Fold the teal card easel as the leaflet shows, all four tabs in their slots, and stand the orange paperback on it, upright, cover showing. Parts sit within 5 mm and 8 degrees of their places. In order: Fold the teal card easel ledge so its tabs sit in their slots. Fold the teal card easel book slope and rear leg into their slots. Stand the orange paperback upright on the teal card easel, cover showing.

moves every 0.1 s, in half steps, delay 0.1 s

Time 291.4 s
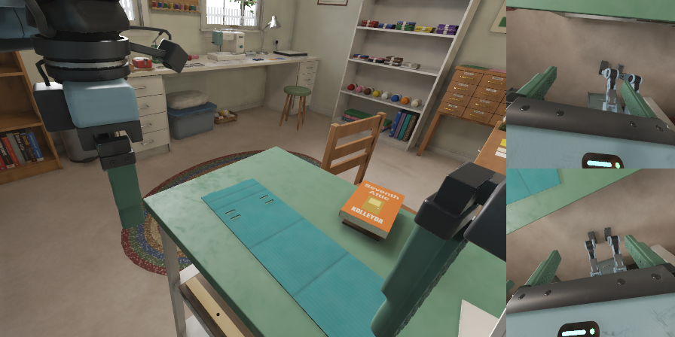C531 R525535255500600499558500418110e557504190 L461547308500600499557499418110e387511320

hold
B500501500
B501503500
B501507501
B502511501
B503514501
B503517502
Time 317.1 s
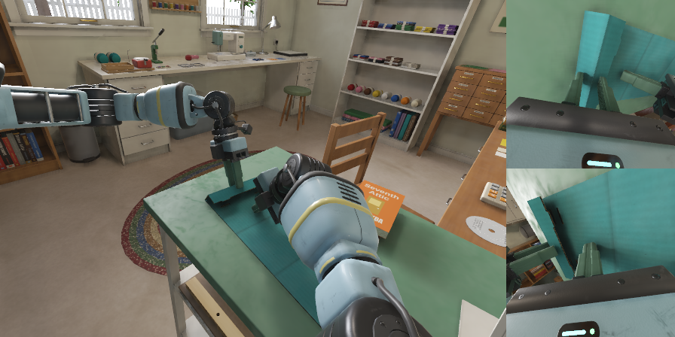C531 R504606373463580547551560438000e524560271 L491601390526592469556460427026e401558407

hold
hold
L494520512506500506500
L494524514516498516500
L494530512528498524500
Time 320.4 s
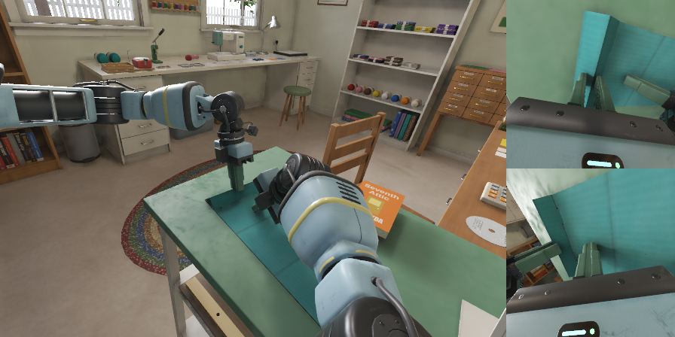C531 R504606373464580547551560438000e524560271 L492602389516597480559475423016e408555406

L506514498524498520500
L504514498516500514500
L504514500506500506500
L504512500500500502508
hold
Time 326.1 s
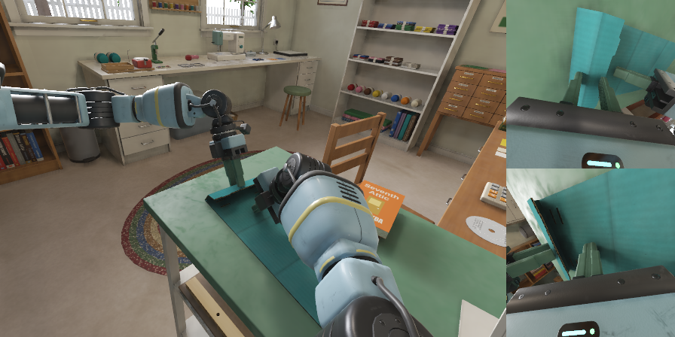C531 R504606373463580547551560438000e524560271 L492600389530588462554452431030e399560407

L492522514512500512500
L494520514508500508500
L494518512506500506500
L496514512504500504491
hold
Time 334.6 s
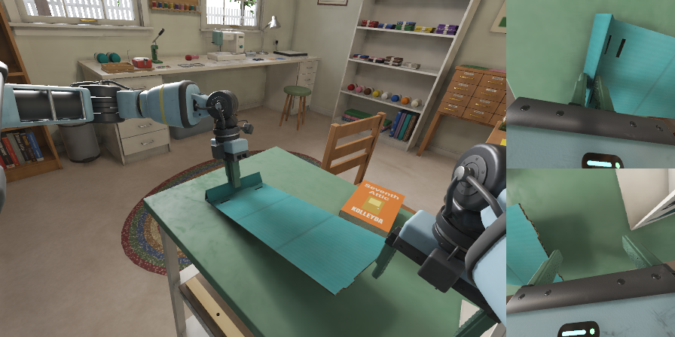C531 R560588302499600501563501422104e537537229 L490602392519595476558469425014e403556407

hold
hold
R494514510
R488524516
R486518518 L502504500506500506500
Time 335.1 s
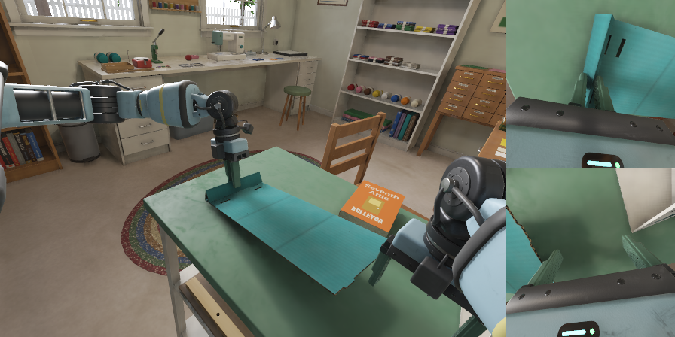C531 R560591303500600500562500422104e537538230 L490602392519595476558469425014e403556407

R486502516 L502504498514500512500
R484490518500500498500 L506504494520500516500
R482478520498498498500 L506504492522500516500
R478462528496498498500e500474528 L506506490518500514500
R472446534496498498500 L508508490514500512500
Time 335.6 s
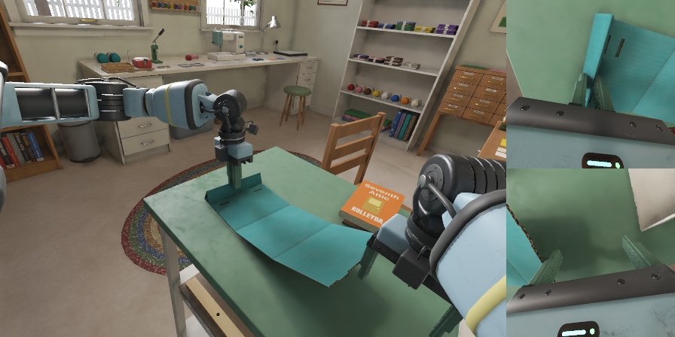C531 R557591307501600499562499422103e538538233 L490603392508599490561487422014e410552406

R460432546494498496500 L508510490506500506504
R454426554492500494500
R448428562494500496500
R446438566496498498500
R450458560e482464566
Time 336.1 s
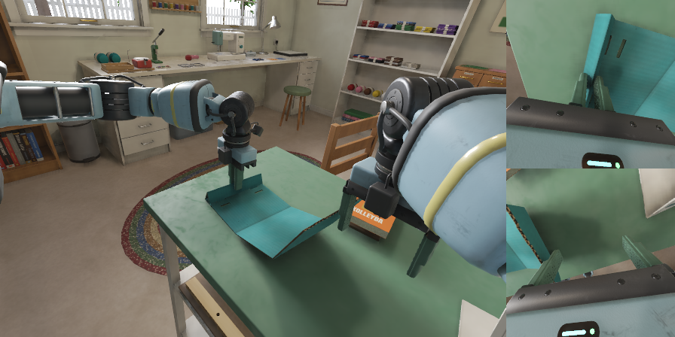C531 R547573319505600494562493422104e536529247 L491603392503600497561496421013e414551404

R456476552e482462550 Le500500498
R460484548500500500500e482470546 L502510496500498500500e500504502
R460486548 Le500512500
R452482562504500502500 L500508498
R443486572506498504500 L500506498496500498514
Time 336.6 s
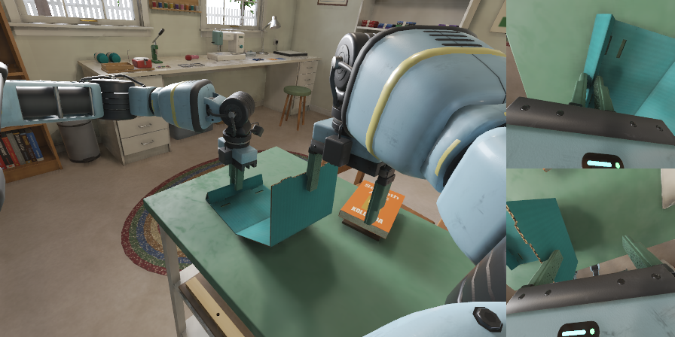C531 R535566334505600493562491422104e531521262 L491603391503600498561496421014e414551404

R442496570506500506500 L500506498486500492511
R446504564508500506500 L500506498476500482513
R454510556506500504500 L500500498472498476500
R462512548504498504500 L502498498470500476500
R464516544 L502496498468500476500
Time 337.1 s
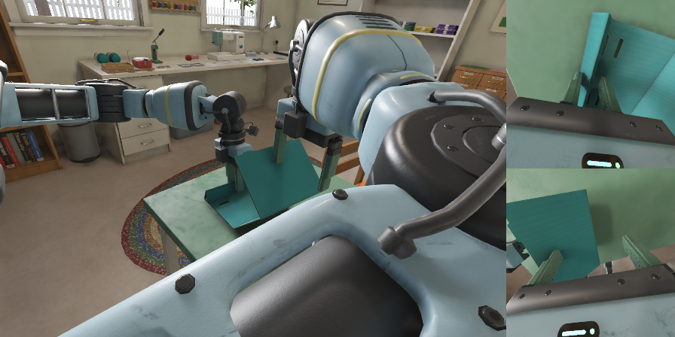C531 R520564352501600499562498422104e524521277 L491603391514598483560478423029e407554406

R466522542 L502498498468500474500
R468528540 L500498500468500474500
R470532538 L498498500470500476500
R472538534 L500496500470500476500
R476544530500500498492 L500496500472500478500
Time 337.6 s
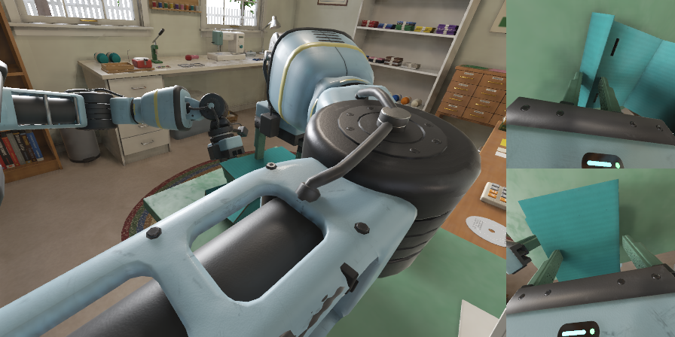C531 R511571363500600500563500422104e517524287 L491602391534583456551444434029e396562408

R478546528 L498498502478500482500
R480548526500500500491 L500500502484500488500
R482548524502500500491 L500500500492500494500
R484550520500500500491
R486548518500500500491
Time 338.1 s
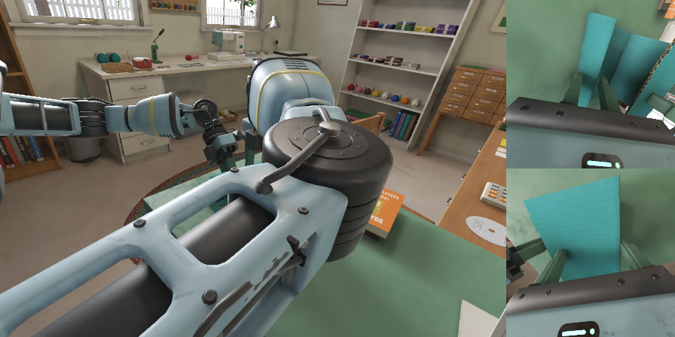C531 R505583371500600500563500422087e511530294 L491601392545568443542427446029e391567407

R488546516500500500491
R488544514500500500491
R488542514500500500493
R490532512
R494522510
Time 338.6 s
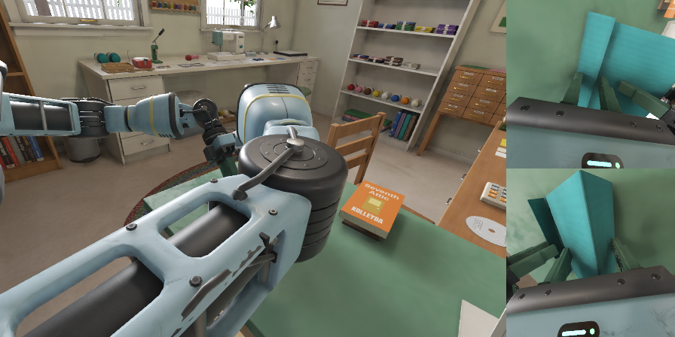C531 R502594375500600499562499422068e506536299 L491601392545569443542427446029e391567407

R496516506502500502491
hold
hold
R498514502504498504500
R502514498506498506491
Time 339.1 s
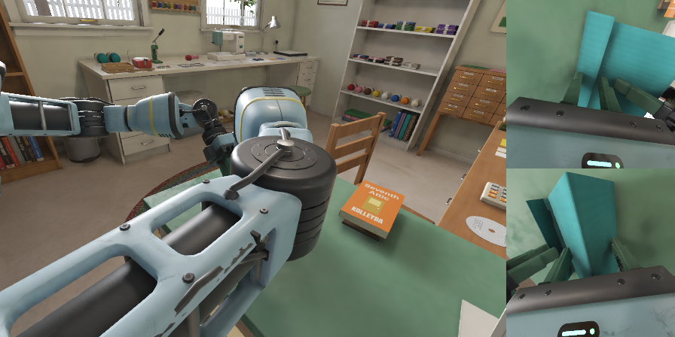C531 R502595375501600499562498421067e505537300 L490601391545569443542427446029e391567407

R500516500500498502500
R498518504494498496500
R496518504
R496516504498498500492 L502502502
hold
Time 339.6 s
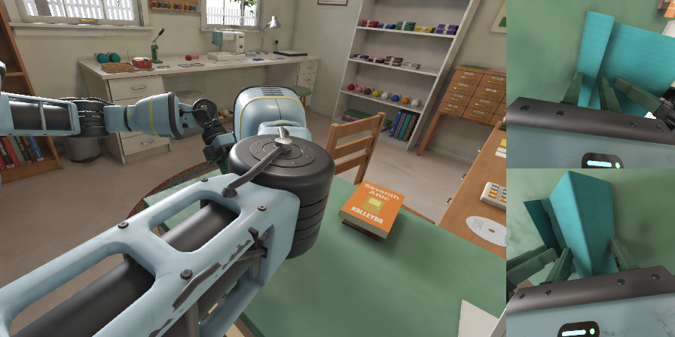C531 R502595375503600498562496422064e505536300 L490601391545569443542427446029e391567407

hold
R498514502
R500510500
hold
R498512500
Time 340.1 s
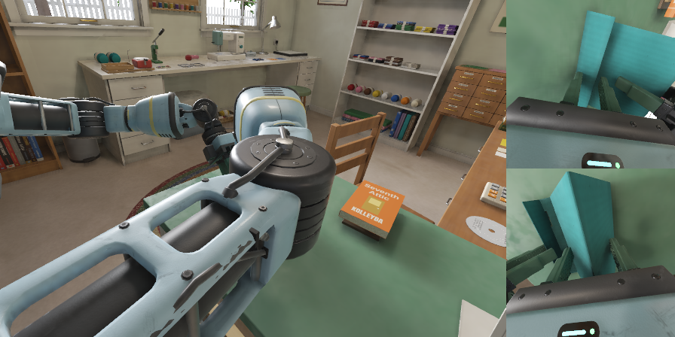C531 R502595375502600497562496422059e505536300 L490601392545569443542427446029e391567407

R498514502500498500494
R496516502
R496518502
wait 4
R498502502500500500519 L488480518498502498500
R498484500 L474456538
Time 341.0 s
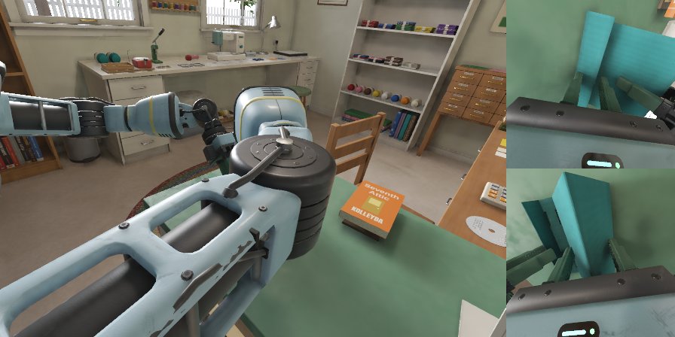C531 R502595375503600497562496422059e505536300 L490601392545569442542427446029e391567407

R500448500 L464440552500502500500
R500418498 L460434548500504500540
R500402498 L460434534502504498540
R504396498 L458434518506502496540
R520414492508506502500 L452424506508502494540
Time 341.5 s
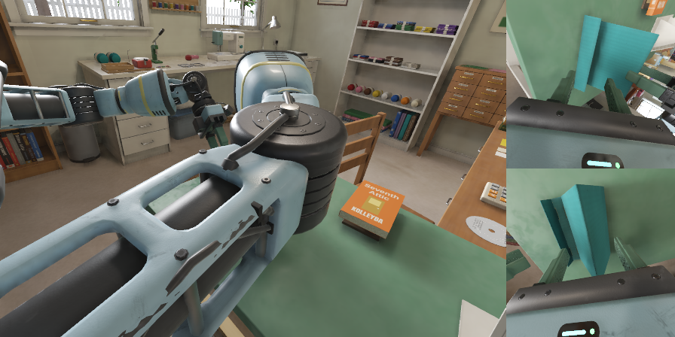C531 R502577375503600497562496422078e505528299 L480584403544568442539427444058e385560410

R538442486520512504500 L446410502510502492540
R568466480536522508500 L444406496510502490530
R588476475552532510500 L444406492510502490500e442456508
R598490471558536512500 L442406490510502492500
R598500469560536512500 L442406488510502492500
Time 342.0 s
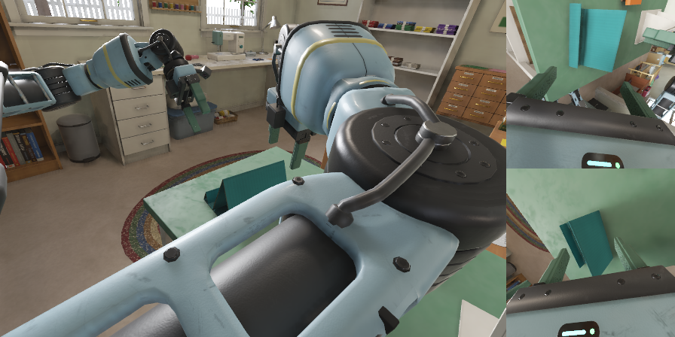C531 R519564370501596529545525414078e521524282 L465559403550570448532430436110e370550414

R600510471560536512500 L446410488508502492500
R598518471560536512500 L452420490506502492500
R596530471560536512500 L462436494506502494500
R594536471560536512500 L472454496504500496500
R590548473558536512500 L486476498502500498500
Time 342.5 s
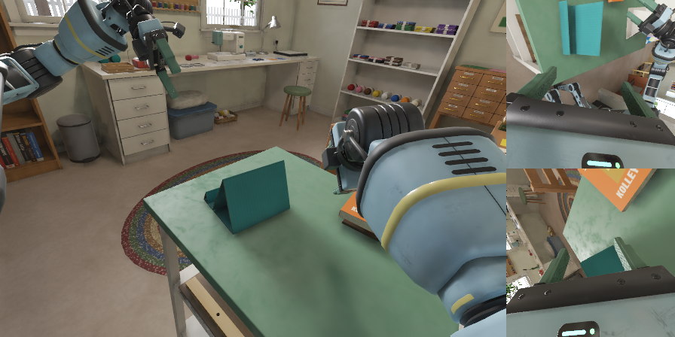C531 R545569361510566574511573433078e536541247 L452537400554570453527433431110e360542413

R582556473558534510500
R570562478550530508500 L500500500
R556564480538522506500
R540556486520512504500
R526548490
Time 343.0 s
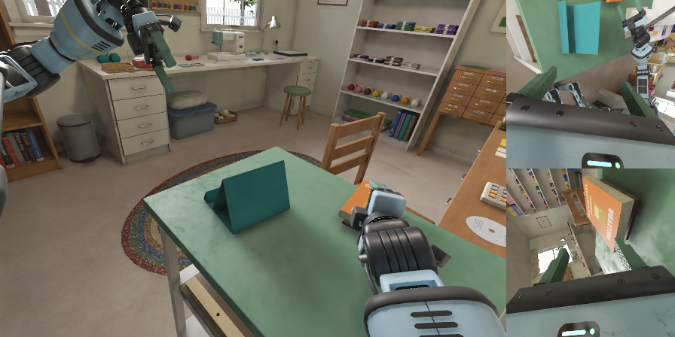C531 R563584355528531591492595471078e532565230 L451536400554570453526433431110e359540413

R514526496502502500500
hold
hold
hold
R502516514
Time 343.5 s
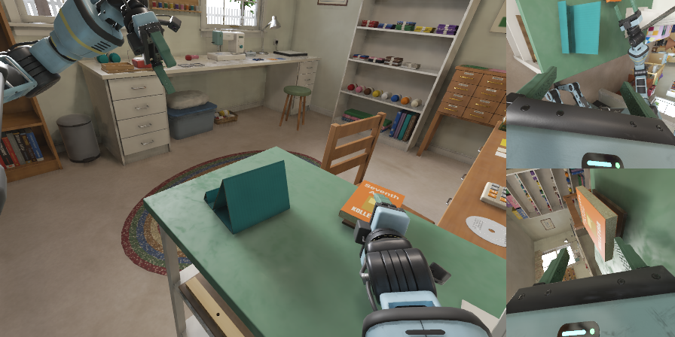C531 R566589354529529591491596472078e530569230 L451536400554570453526433431110e359540413

R504532530500498500500
R508528542
R514510546
R510504534
R506500518500500500460
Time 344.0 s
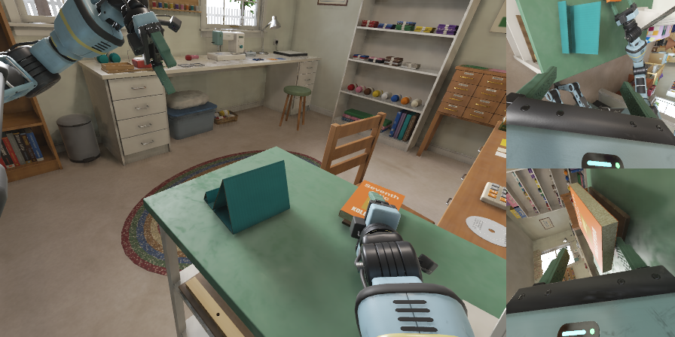C531 R568593363528529591491596472078e530569239 L451536400554570453526433431110e359540413

R502498506500500500460
R502496502500500500460
R500496502500500500460
R500494500500500500460
R500494500500500500470
